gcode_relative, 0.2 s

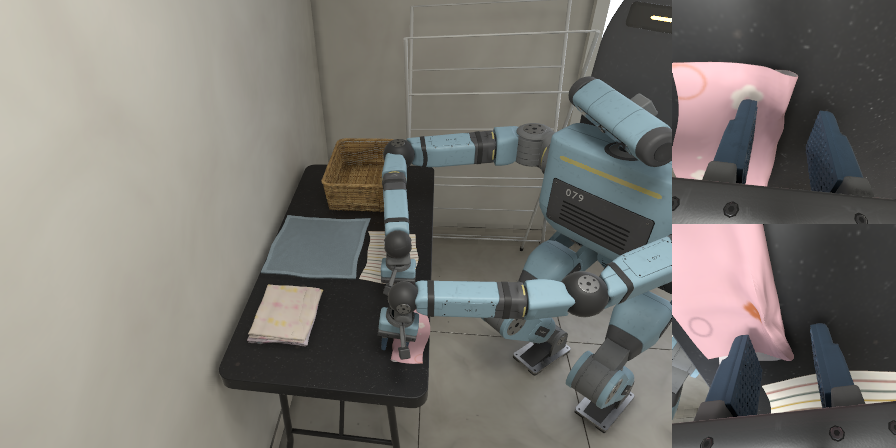R 636 -253 772, 0 0 -100, 71 -70 -1, 40. L 773 -112 775, 10 -10 -99, 70 -70 15, 41. Camera 1287 515 1783, -41 -69 -60, -82 57 -9

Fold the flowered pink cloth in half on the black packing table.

T1 G91 G1 X0.4 Y-0.6 Z-0.2
T2 G91 G1 X0.0 Y-0.1 Z0.0
